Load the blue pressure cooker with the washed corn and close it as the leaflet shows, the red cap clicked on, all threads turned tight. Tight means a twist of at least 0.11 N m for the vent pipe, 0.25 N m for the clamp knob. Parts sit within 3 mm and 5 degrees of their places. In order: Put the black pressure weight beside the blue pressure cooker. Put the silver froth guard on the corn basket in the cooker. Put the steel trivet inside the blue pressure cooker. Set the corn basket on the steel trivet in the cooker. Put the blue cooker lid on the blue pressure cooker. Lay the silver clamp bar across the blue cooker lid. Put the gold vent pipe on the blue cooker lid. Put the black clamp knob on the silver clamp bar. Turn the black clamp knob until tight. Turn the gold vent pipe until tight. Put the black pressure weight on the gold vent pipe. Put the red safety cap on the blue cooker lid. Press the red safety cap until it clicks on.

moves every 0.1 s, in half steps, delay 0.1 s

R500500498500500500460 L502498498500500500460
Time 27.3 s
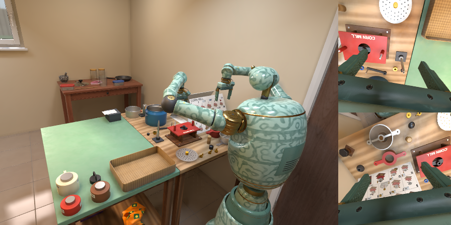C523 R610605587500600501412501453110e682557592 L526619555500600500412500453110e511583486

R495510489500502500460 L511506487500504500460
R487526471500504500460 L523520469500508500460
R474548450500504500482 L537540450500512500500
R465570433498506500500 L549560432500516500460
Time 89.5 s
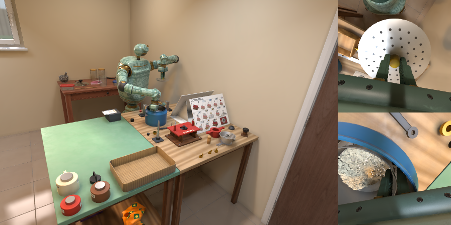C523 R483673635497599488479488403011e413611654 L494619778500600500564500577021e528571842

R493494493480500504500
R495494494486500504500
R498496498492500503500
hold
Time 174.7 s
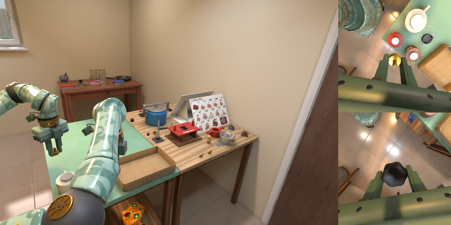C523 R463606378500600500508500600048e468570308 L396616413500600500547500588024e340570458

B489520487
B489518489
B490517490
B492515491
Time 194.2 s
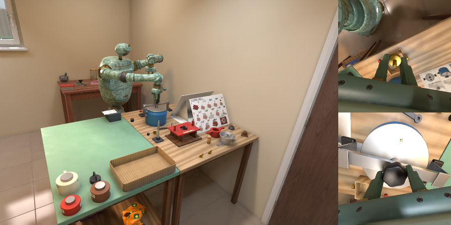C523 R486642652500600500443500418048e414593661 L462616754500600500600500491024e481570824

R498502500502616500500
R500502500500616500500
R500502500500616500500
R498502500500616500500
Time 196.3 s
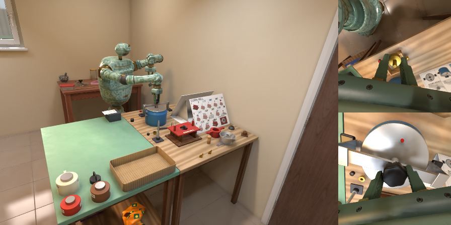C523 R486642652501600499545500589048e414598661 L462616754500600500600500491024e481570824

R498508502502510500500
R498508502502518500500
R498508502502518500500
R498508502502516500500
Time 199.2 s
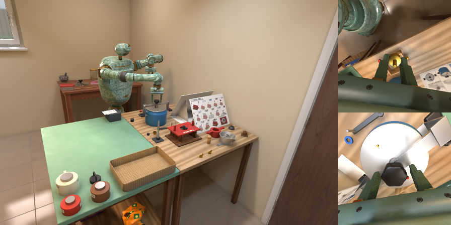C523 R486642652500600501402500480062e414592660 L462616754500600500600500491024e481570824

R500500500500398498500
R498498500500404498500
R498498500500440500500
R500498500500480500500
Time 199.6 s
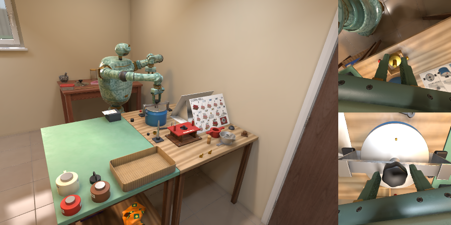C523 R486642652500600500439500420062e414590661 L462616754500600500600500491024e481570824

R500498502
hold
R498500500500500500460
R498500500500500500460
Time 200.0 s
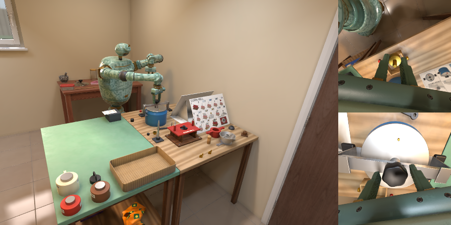C523 R486642652500600500442500418062e414590661 L462616754500600500600500491024e481570824

R498500502500500500460
R500498502500500500490
R500498502500500500490
R498498502500500500490
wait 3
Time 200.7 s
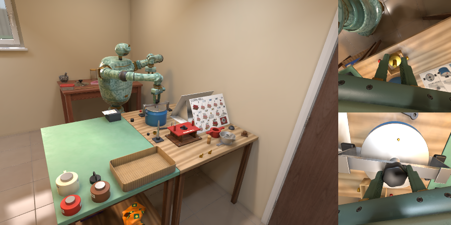C523 R486642652500600500443500418048e414590661 L462616754500600500600500491024e481570824

hold
R500504502
R498510500500502500500
R498510500500508500500
R498510500500514500500
R500510502500516502500
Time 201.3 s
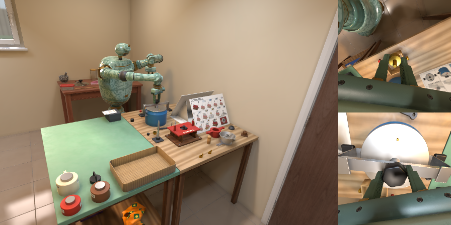C523 R486642652500600500439500420048e414590661 L462616754500600500600500491024e481570824

R500510502500516502500
hold
R498510500
hold
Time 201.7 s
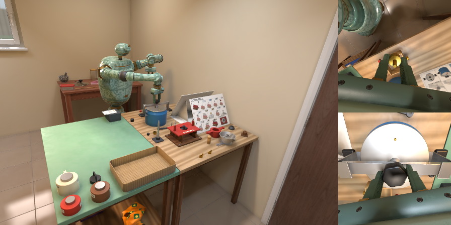C523 R486642652500600500433500426048e414590661 L461616754500600500600500491024e481570824

hold
R498510500500510500500
R500510500500520500500
R500510500500524502500e500514502
R498510500500522502500
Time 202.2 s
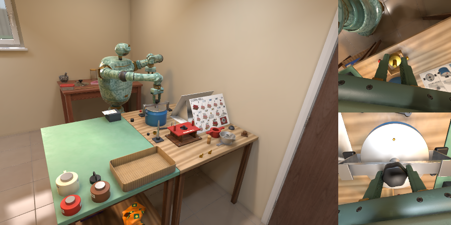C523 R486642652500600500428500431048e414590661 L462616754500600500600500491024e481570824

R498510500500514502500
hold
hold
R498510500500510502500
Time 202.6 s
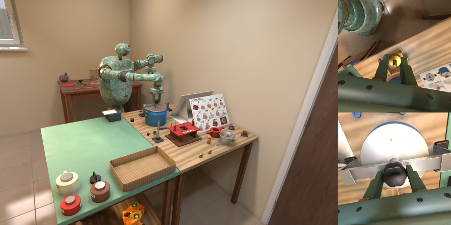C523 R486642652500600500421500439048e414591661 L462616754500600500600500491024e481570824

R498510500500518502500
R498510500500518500500
R498510500500518500500
R498510500500512502500
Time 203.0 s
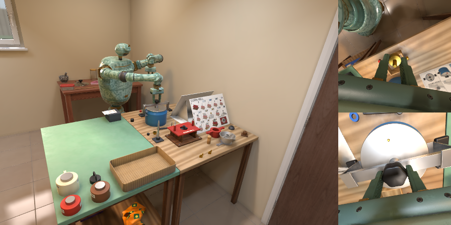C523 R486642652500600500416500446048e414591660 L462616754500600500600500491024e481570824

hold
hold
R498510500500512502500
R498510500500524502500
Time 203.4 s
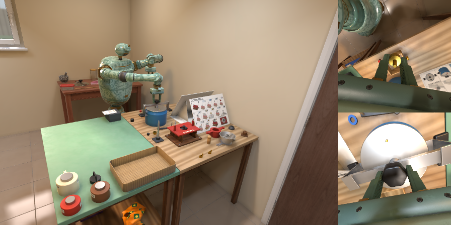C523 R486642652500600500413500451048e414592660 L462616754500600500600500491024e481570824

R498510500500528502500
R498510500500526502500
R498510500500516502500
hold
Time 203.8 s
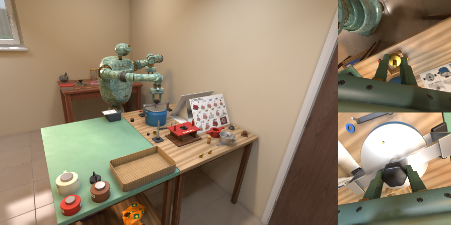C523 R486642652500600500405500468048e414592660 L462616754500600500600500491024e481570824

hold
R498510500502510502500
R498510500502518502500
R498510500500520502500
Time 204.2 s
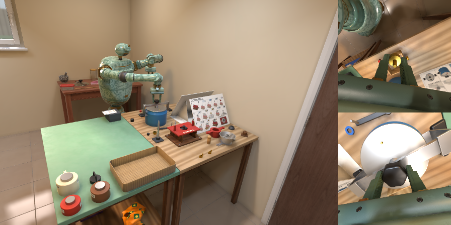C523 R486642652500600500404500473048e414592660 L462616754500600500600500491024e481570824

R498510500500520500500
hold
R498510500500504502500
hold
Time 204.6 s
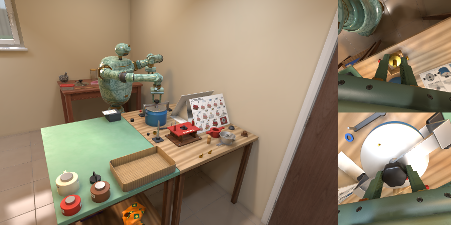C523 R486642652500600500401500485048e414592660 L462616754500600500600500491024e481570824

hold
R498510500500512502500
R498510500500524500500
R498510500500528502500
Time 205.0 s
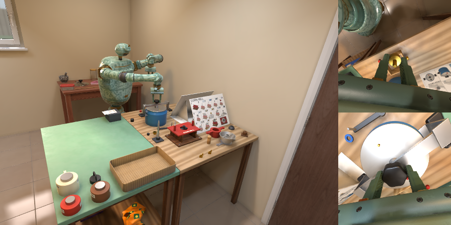C523 R486642652500600500401500488048e414592660 L462616754500600500600500491024e481570824

R498510500500528502500
hold
R498510500500506502500
hold
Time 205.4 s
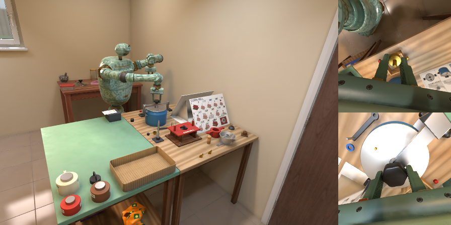C523 R486642652500600500400500505048e414593660 L462616754500600500600500491024e481570824

hold
R498510500500512502500
R498510500500524502500
R498510500500528502500
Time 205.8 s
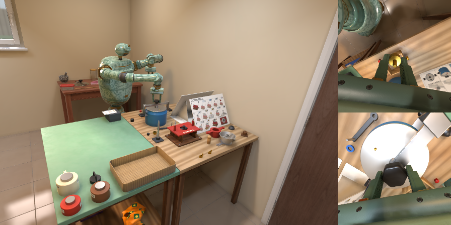C523 R486642652500600500400500510048e414593660 L462616754500600500600500491024e481570824

R498510500500526502500
R498510500500516502500
hold
hold
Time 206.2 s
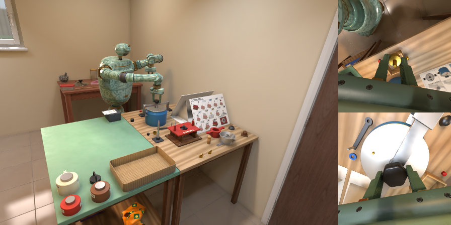C523 R486642652501600500403501526048e414593660 L462616754500600500600500491024e481570824

R498510500502512502500
R498510500502522502500
R498510500500524502500
R498510500500522502500
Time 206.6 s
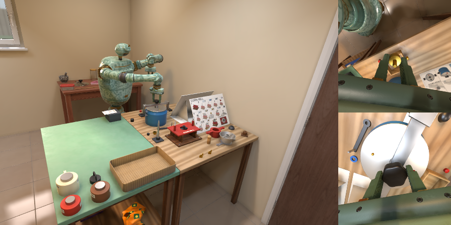C523 R486642652501600500406501534048e414593660 L461616754500600500600500491024e481570824

R498510500500514502500
hold
hold
R498510500500510502500
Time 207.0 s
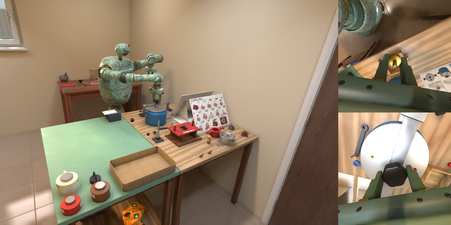C523 R486642652501600500410501543048e414593660 L462616754500600500600500491024e481570824

R498510500500520502500
R498510500500522502500
R498510500500520502500
R498510500502514502500
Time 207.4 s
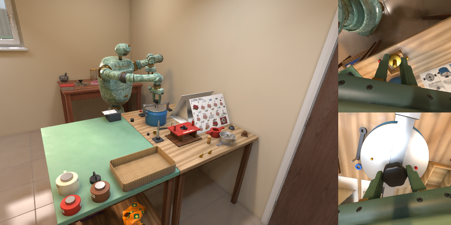C523 R486642652501600500414501552048e414594660 L462616754500600500600500491024e481570824

hold
hold
R498510500500512502500
R498510500500524502500
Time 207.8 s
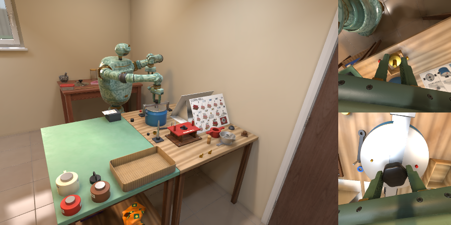C523 R486642652501600500419501558048e414594660 L461616754500600500600500491024e481570824

R498510500500528502500
R498510500500526502500
R498510500502516502500
hold
